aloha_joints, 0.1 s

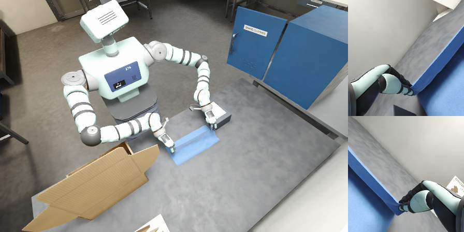R joints 82 25 -94 101 51 -93 138, 492 34 67, 24 7 -97, 97 2 24, 0, tips 12 35 105, 18 43 106, 3 41 105. L joints 24 63 -33 114 42 -61 64, 506 294 64, 23 0 -97, -97 12 -23, 0, tips 11 -33 106, 17 -42 105, 3 -41 106. Torso joints 295. Base. Camera 884 -138 925, -54 28 -79, 54 84 -7
[0.416, 1.092, -0.571, 1.983, 0.736, -1.059, 1.124, 0.00, 0.011, -0.033, 0.106, 0.017, -0.042, 0.105, 0.003, -0.041, 0.106, 1.439, 0.443, -1.636, 1.761, 0.888, -1.616, 2.407, 0.00, 0.012, 0.035, 0.105, 0.018, 0.043, 0.106, 0.003, 0.041, 0.105, 0.295, 0.000, 0.000, 0.000]

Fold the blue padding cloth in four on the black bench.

[0.381, 1.084, -0.566, 2.002, 0.694, -1.072, 1.150, 0.00, 0.014, -0.052, 0.101, 0.016, -0.032, 0.102, 0.004, -0.035, 0.104, 1.416, 0.431, -1.647, 1.777, 0.871, -1.651, 2.439, 0.00, 0.014, 0.048, 0.101, 0.017, 0.034, 0.103, 0.003, 0.037, 0.103, 0.295, 0.000, 0.000, 0.000]
